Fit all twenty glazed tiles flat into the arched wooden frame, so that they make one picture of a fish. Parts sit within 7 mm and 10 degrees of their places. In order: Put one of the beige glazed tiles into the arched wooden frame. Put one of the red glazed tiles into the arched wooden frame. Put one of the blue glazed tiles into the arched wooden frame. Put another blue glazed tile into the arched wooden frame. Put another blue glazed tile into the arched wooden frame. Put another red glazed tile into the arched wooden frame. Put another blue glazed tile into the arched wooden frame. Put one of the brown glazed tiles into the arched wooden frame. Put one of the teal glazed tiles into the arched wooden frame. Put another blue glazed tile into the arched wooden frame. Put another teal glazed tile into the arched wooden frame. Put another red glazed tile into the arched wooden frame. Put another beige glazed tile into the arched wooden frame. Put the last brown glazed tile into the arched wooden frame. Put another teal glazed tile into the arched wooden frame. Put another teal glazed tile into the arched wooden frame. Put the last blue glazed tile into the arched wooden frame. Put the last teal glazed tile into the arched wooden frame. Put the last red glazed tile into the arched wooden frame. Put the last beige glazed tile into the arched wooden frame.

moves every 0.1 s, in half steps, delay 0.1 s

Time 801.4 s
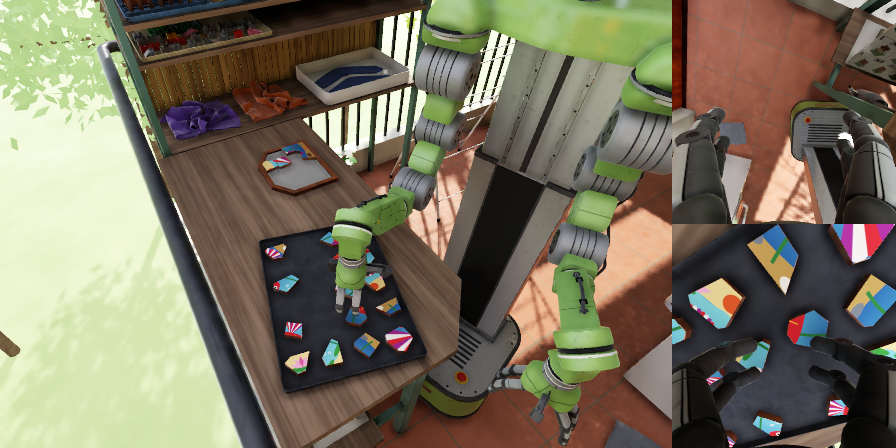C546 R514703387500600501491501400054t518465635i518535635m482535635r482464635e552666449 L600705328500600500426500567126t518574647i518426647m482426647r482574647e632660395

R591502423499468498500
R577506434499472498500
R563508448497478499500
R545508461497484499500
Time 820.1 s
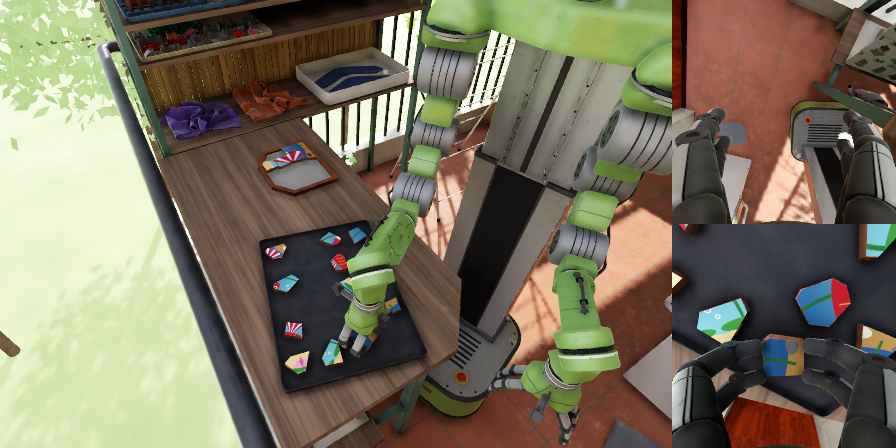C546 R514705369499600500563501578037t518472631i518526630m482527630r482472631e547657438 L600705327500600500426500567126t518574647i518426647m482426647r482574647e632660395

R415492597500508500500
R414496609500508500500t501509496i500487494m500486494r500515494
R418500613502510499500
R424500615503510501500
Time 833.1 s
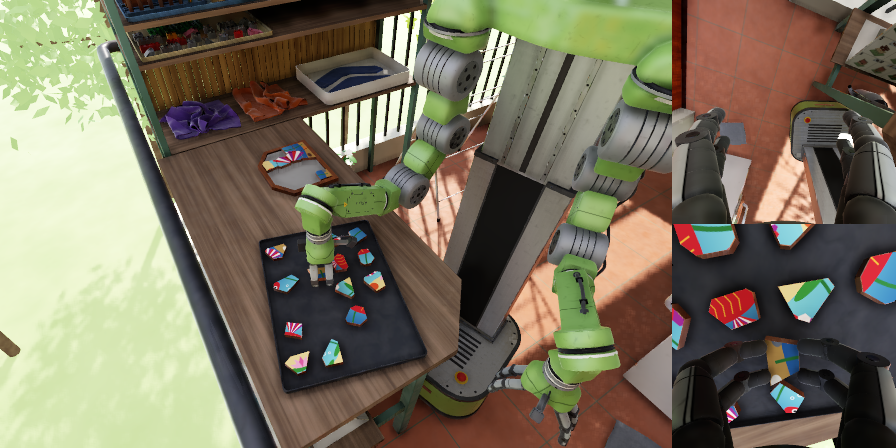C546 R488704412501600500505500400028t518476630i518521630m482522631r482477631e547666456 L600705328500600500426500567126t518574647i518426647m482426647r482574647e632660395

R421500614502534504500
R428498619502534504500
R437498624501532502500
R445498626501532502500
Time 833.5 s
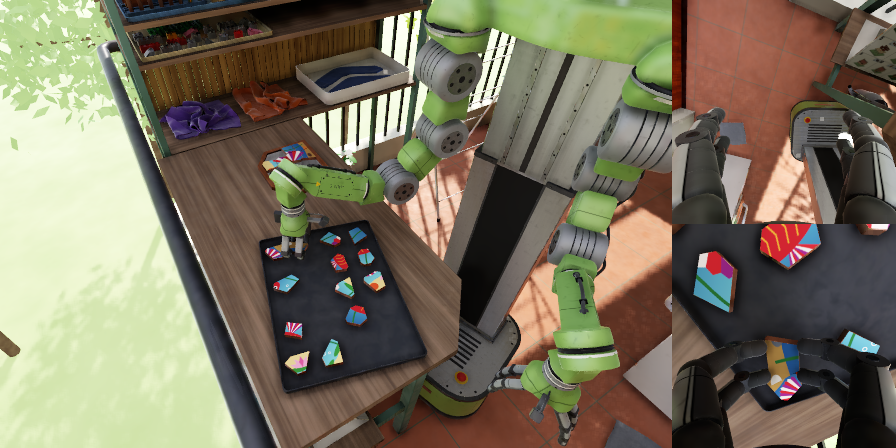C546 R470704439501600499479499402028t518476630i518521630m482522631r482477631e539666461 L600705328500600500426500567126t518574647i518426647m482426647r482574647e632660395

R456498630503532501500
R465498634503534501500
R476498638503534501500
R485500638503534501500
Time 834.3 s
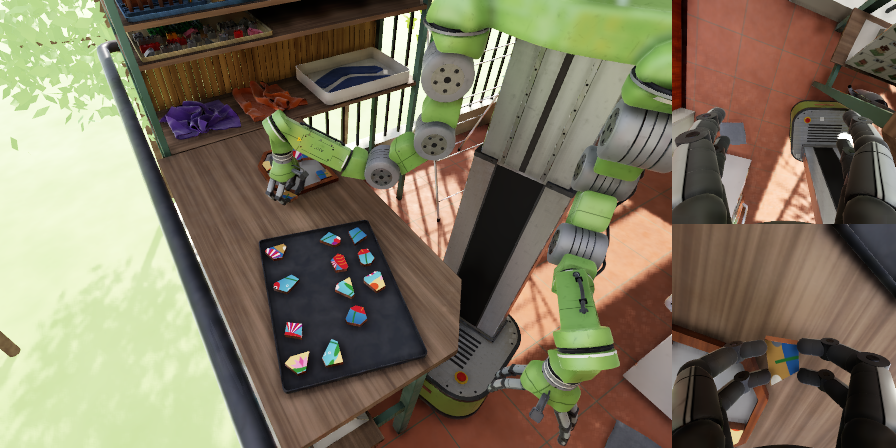C546 R461704494500600499437499422028t518476630i518521630m482522631r482477631e533664476 L600705328500600500426500567126t518574647i518426647m482426647r482574647e632660395

R539498630503532501500
R550498625502532499500
R562502612502532499500
R565502597502528499500
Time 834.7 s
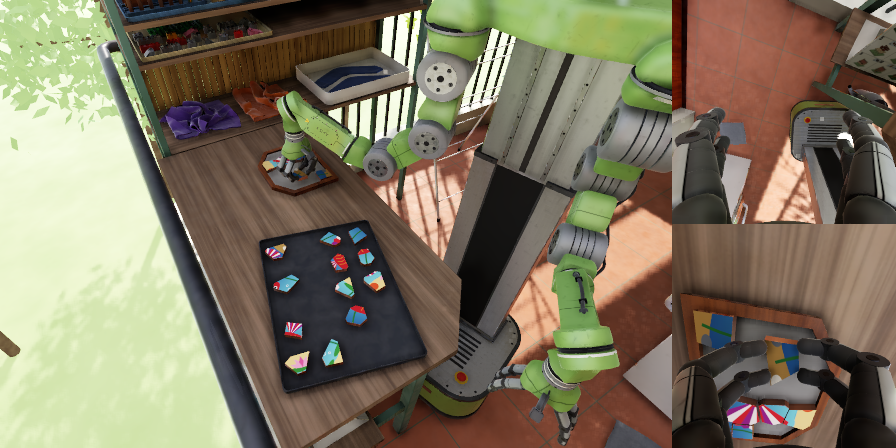C546 R470704519500600499421500438028t518476630i518521630m482522631r482477631e535664484 L600705328500600500426500567126t518574647i518426647m482426647r482574647e632660395

R563506576502524499500
R554506558502518499500
R542508539502514499500
R530508528503510501500
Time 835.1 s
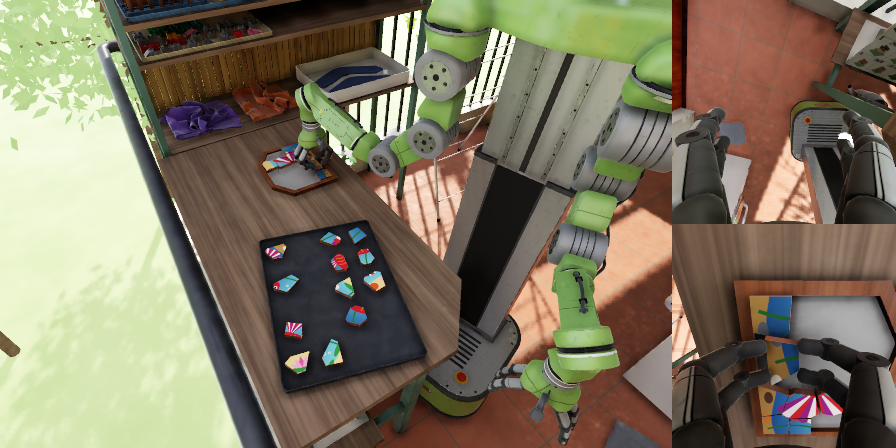C546 R481706532500600499414500450028t518476630i518521630m482522631r482477631e539665487 L600705328500600500426500567126t518574647i518426647m482426647r482574647e632660395

R519508515
hold
R503500501
Re504470498
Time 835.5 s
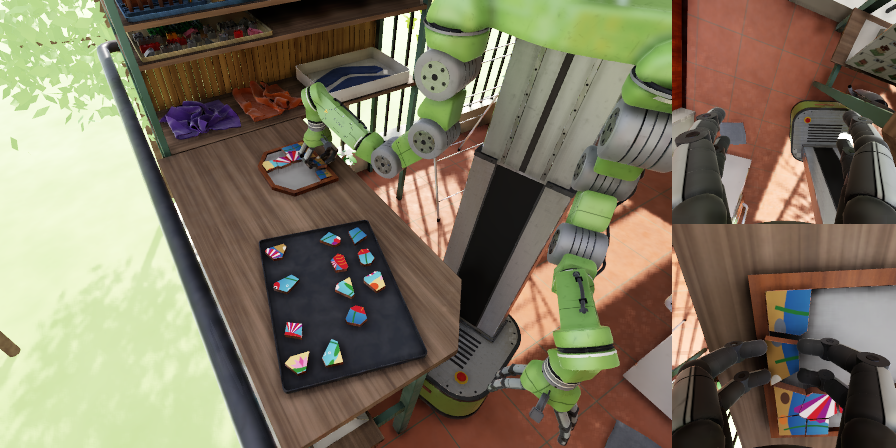C546 R483707534500600500412500452028t518476630i518521630m482522631r482477631e540666487 L600705328500600500426500567126t518574647i518426647m482426647r482574647e632660395

Re504470498
Re504470498
Re504470498
Re503470496
Re503470496
Re503470496
Re503470496
Re503470496
R504498498
Re504470496
hold
Re503470496
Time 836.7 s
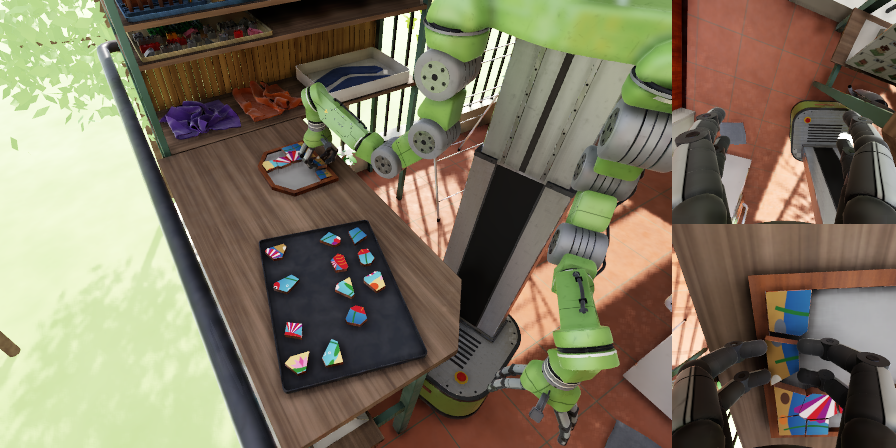C546 R483707534500600500413500452028t518476630i518521630m482522631r482477631e540666487 L600705328500600500426500567126t518574647i518426647m482426647r482574647e632660395

Re503470496
Re503470496
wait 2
R502498499500502500500
R501500497
R498500496500502500500
hold
R499500498500502500500
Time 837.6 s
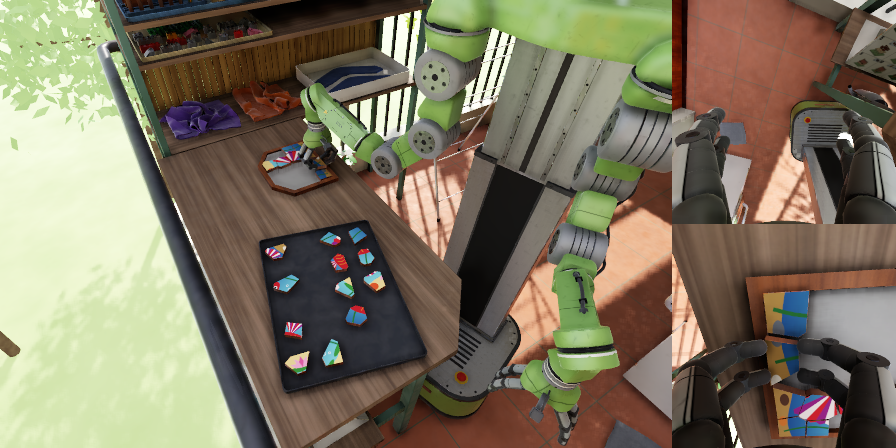C546 R483708534500600500412500453028t518476630i518521630m482522631r482477631e540666487 L600705328500600500426500567126t518574647i518426647m482426647r482574647e632660395

R502504499
R502508499
R503510501t501508496
R502510499
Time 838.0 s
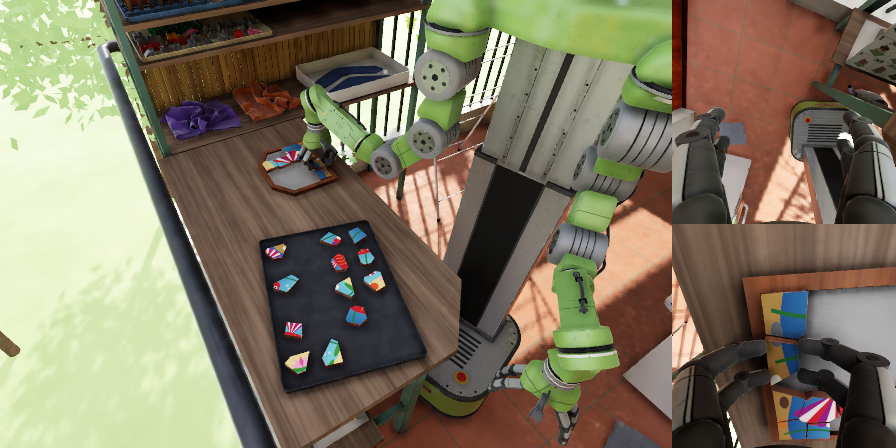C546 R483709533500600500412500453028t518476630i518521630m482522631r482477631e540667486 L600705328500600500426500567126t518574647i518426647m482426647r482574647e632660395

R502506499
R503504501
hold
hold
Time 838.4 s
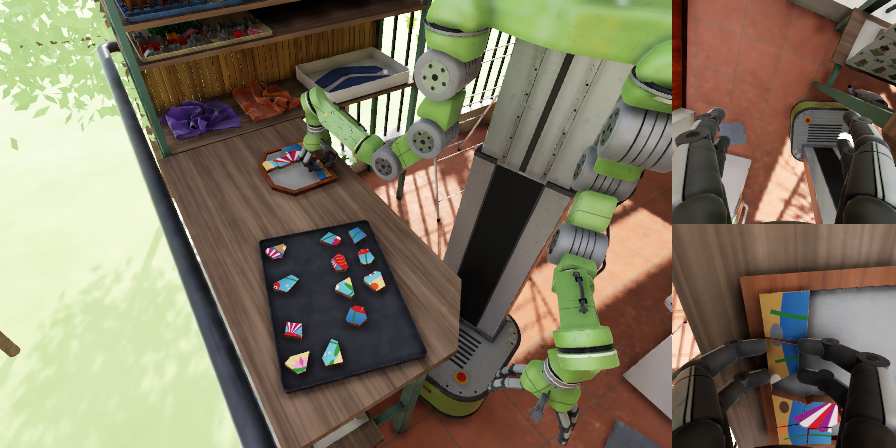C546 R483711534500600500412500453029t519476630i518521630m482521631r482477631e541667486 L600705328500600500426500567126t518574647i518426647m482426647r482574647e632660395

hold
Rt500504499i500494498m500494498r500508497
R502498499498500501500t499500500i500499500m500499500r500501500
R502492499t500499500i500501500m500501500r500499500
R502482499t500498500i500502500m500502500r500498500
R502468499t501497500i500503500m500503500r500497500
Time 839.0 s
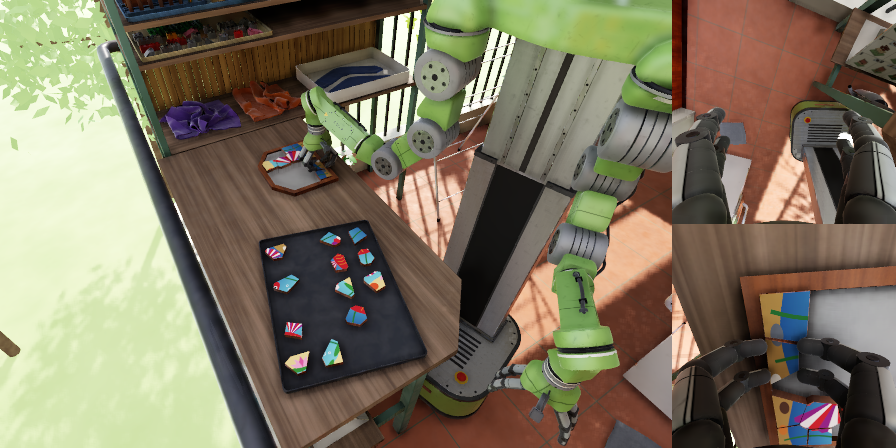C546 R483710533500600500412500453029t519476630i518521631m482522631r482477631e540667486 L600705328500600500426500567126t518574647i518426647m482426647r482574647e632660395

R502456499t500497500i500505500m500505500r500496500
R503458501
R503470501t499500500
R503484501r500500499
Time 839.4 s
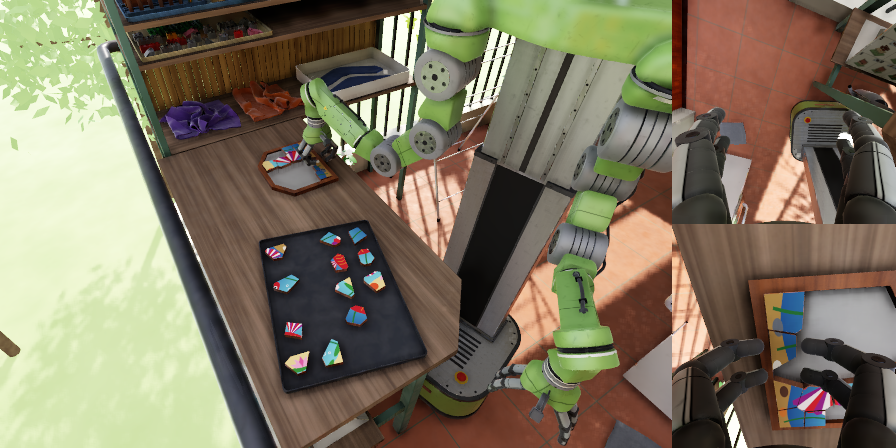C546 R483702533500600500412500453037t519473630i518526631m482526631r482473631e539664487 L600705328500600500426500567126t518574647i518426647m482426647r482574647e632660395

hold
hold
hold
Rt500498502i500502502m500502502r500498502
Rt500489509i500512510m500511510r500488510
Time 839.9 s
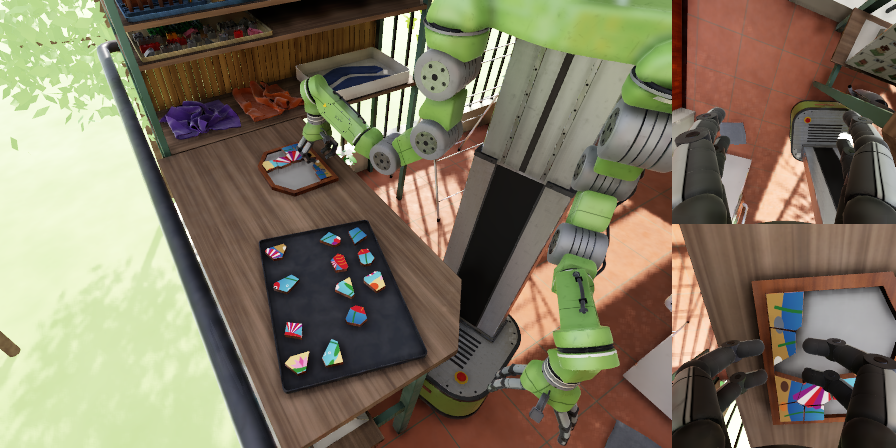C546 R483701534500600500412500453038t518473631i518527631m482527631r482473631e539663487 L600705328500600500426500567126t518574647i518426647m482426647r482574647e632660395

Rt500475516i500529517m500528516r500471517
Rt500460514i500535514m500535514r500464514
Rt500469507i500530506m500530506r500470506
Rt500481500i500520500m500520500r500480500
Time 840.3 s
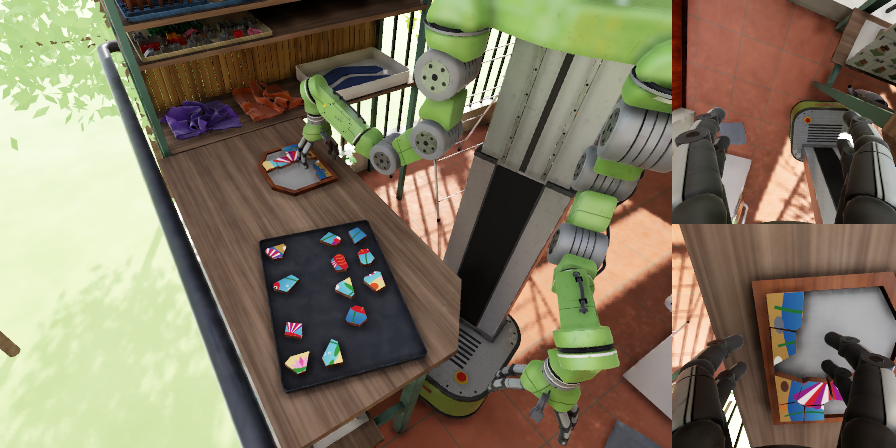C546 R483701534500600500412500453113t518434648i518564648m482564648r482436648e539663487 L600705328500600500426500567126t518574647i518426647m482426647r482574647e632660395

Rt500492498
hold
Ri500501499
R500500496500498500500t500510500i500495500m500495500r500506500
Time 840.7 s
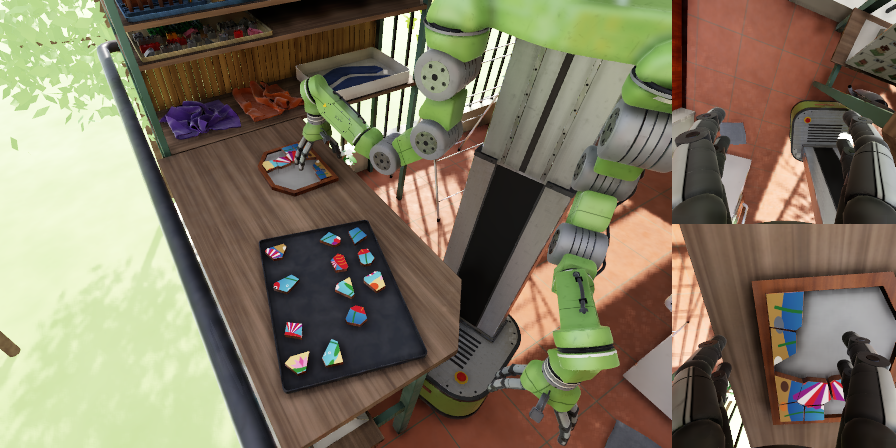C546 R483701534500600500412500453126t518426646i518574647m482574647r482426647e539663487 L600705328500600500426500567126t518574647i518426647m482426647r482574647e632660395

R499500489500496500500t500514500i500489500m500489500r500511500
R495498469500486500500i500489500m500489500r500511500
R490498440500472500500t500507500i500490499m500490499r500510499
R482498411500458500500t500505500i500490499m500490499r500510499
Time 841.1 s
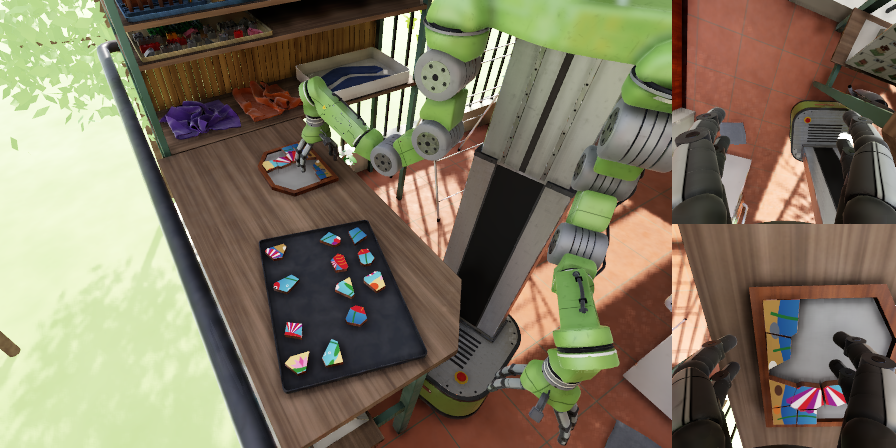C546 R482701527500600500417500445104t518441647i518561647m482561647r482439647e540664484 L600705328500600500426500567126t518574647i518426647m482426647r482574647e632660395

R477498388500448500500t500504500i500489499m500490499r500510499
R475498376498442501500t500505500i500488500m500489500r500512500
R476498369498438501500t500506500i500487500m500488500r500513500
R477500370498438501500t500507500i500487500m500487500r500513500
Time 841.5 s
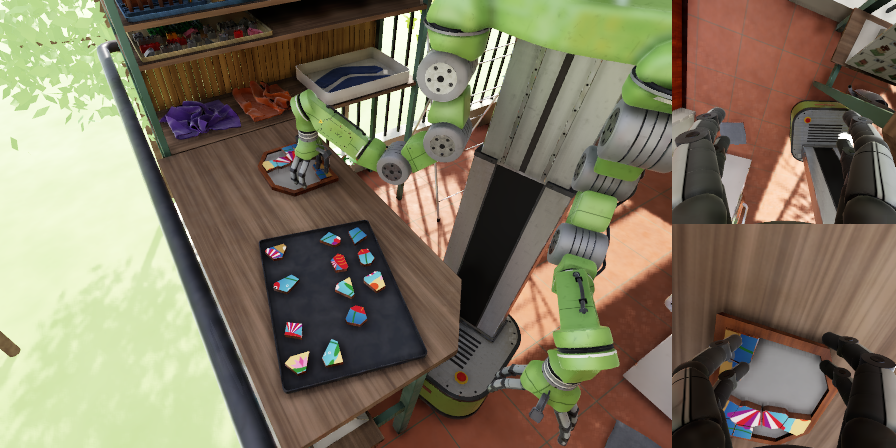C546 R477701503500600500445500417083t518447647i518547646m482548647r482453646e544664476 L600705328500600500426500567126t518574647i518426647m482426647r482574647e632660395

R477500370498438501500t500508500i500489500m500488500r500511500
R479500370498440501500t500508500i500495500m500495500r500505500
R479498370498440501500t500508500i500497500m500496500r500504500
R480498369498438501500t500508500r500502500
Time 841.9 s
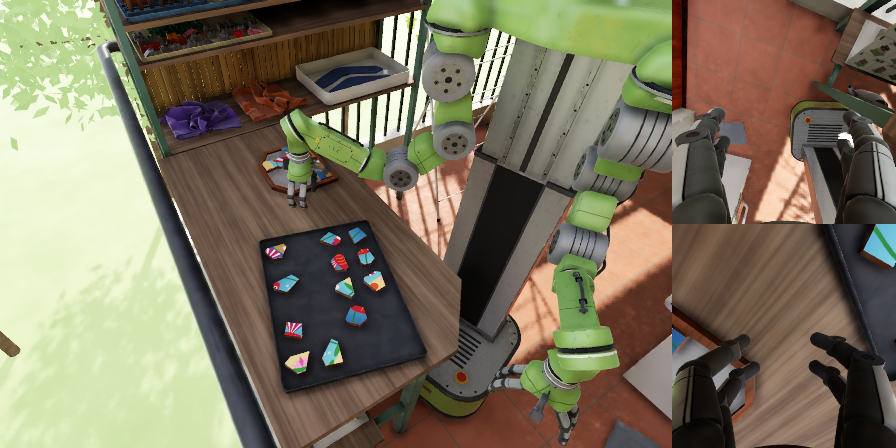C546 R473701476500600501484501401064t518457647i518537646m482538647r482462646e545664470 L600705328500600500426500567126t518574647i518426647m482426647r482574647e632660395

R483498370498438501500t500501500i500495500m500494500r500505500
R483498370498438501500t500505499i500488498m500488498r500511498
R485498369497438499500t500501500i500499500m500499500r500501500
R485498369497440499500t500503500i500503500m500504500r500497500
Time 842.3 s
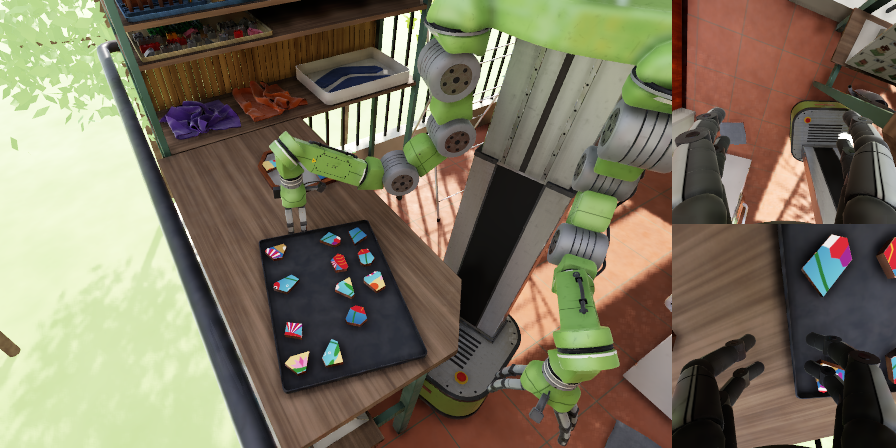C546 R469701449500600501528501404051t518463646i518530646m482530646r482470646e541663464 L600705328500600500426500567126t518574647i518426647m482426647r482574647e632660395

R486498370498440501500i500506501r500494501
R488500374496442502500
R489500382496446502500
R490502397498452501500
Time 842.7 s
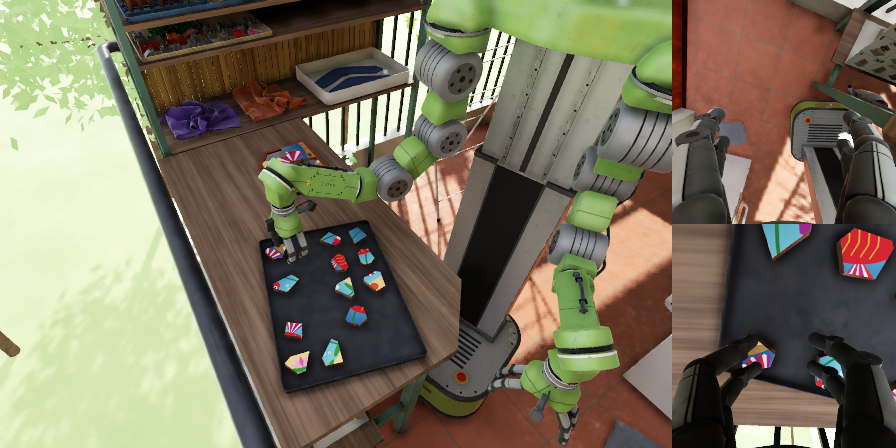C546 R467701424500600500564500423055t518464647i518535646m482536646r482464646e534661455 L600705328500600500426500567126t518574647i518426647m482426647r482574647e632660395

R492506414498460501500
R494508436497470499500
R495508455498478501500
R495506473498486501500
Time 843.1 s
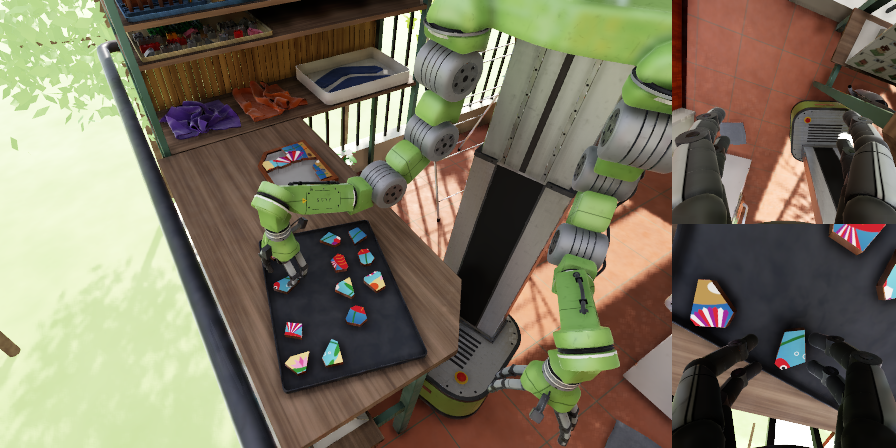C546 R466703410500600500579500439056t518464647i518535646m482536646r482464647e530659449 L600705328500600500426500567126t518574647i518426647m482426647r482574647e632660395

R500506487
R500502496498498501500
hold
hold
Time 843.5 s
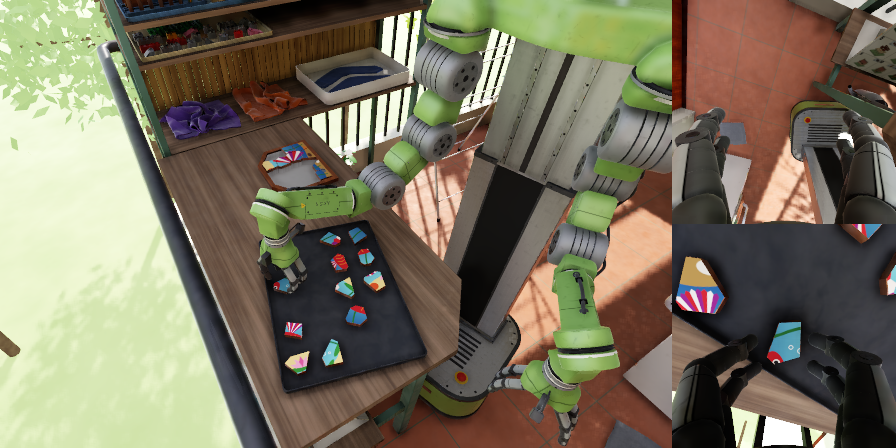C546 R465704407500600500582500443056t518464647i518535646m482536646r482464647e529659447 L600705328500600500426500567126t518574647i518426647m482426647r482574647e632660395

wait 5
R502498504
Re501474502
hold
hold
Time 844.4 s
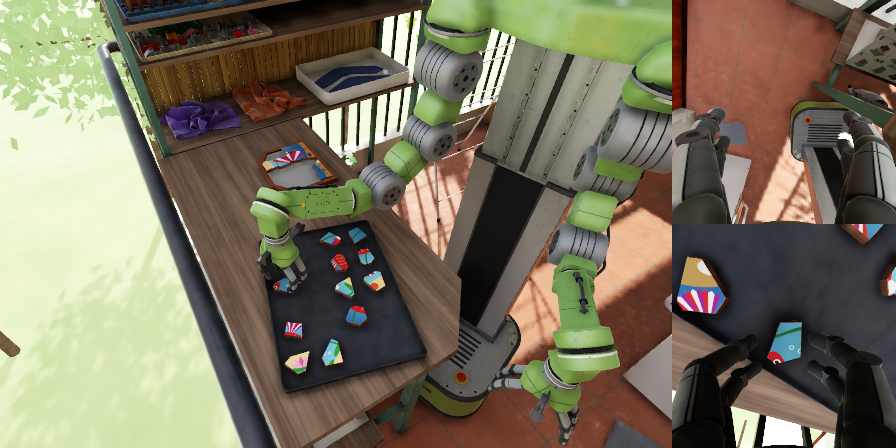C546 R465704407500600500582500442056t518464647i518535646m482536646r482464647e529659447 L600705328500600500426500567126t518574647i518426647m482426647r482574647e632660395

R500506500
R500514500500502500500
R501520502
R501522502500502500500
R501518502500502500500
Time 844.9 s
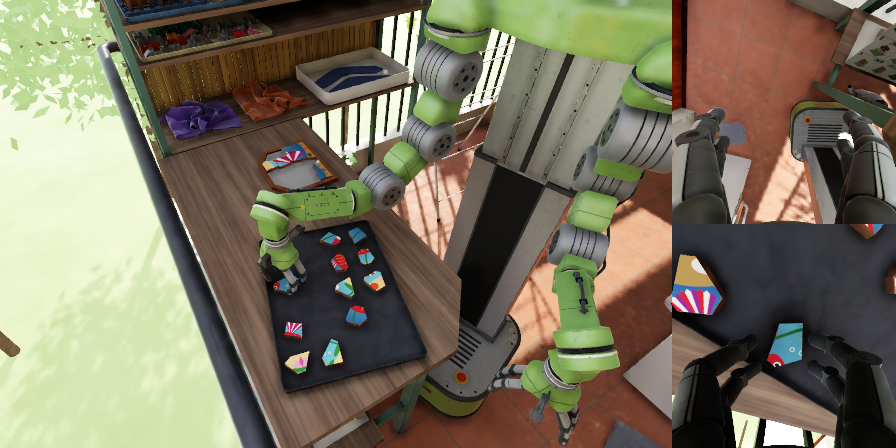C546 R465707407500600500581500442056t518464647i518535646m482536646r482464647e529660447 L600705328500600500426500567126t518574647i518426647m482426647r482574647e632660395

R501514502t500503500i500497500m500498500r500503500
Rt500505500i500495500m500495500r500505500
Rt500505500
Rt500505500i500495500m500495500r500505500
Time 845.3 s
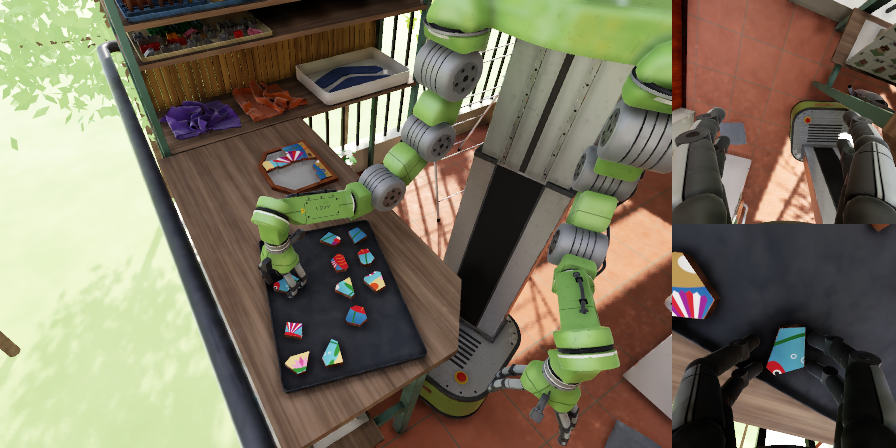C546 R465710407500600500581500441049t518467647i518532647m482533646r482467647e530661448 L600705328500600500426500567126t518574647i518426647m482426647r482574647e632660395

Rt500505500i500495500m500496500r500505500
Rt500505500i500495500m500496500r500505500
Rt500505500i500499500m500501500r500499500
Rt500505500i500501500r500499500
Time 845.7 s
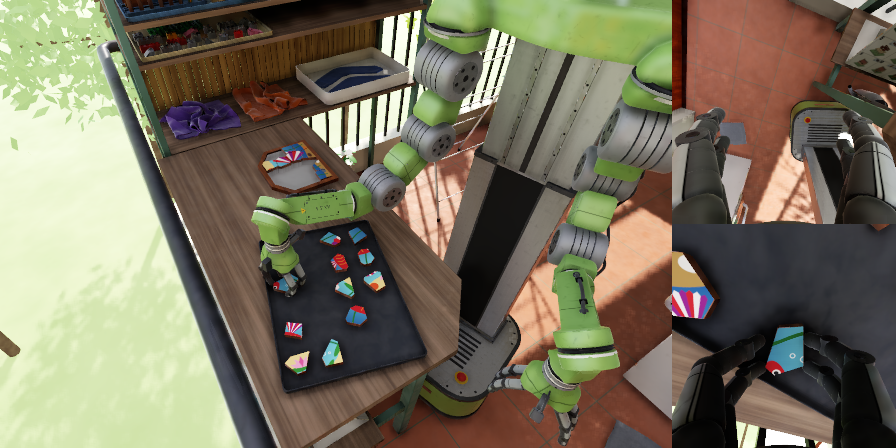C546 R465710407500600500581500441039t518473647i518529647m482530646r482470647e530661448 L600705328500600500426500567126t518574647i518426647m482426647r482574647e632660395

Rt500505500m500501500
Rt500505500r500501500
Rt500505500
Rt500505500
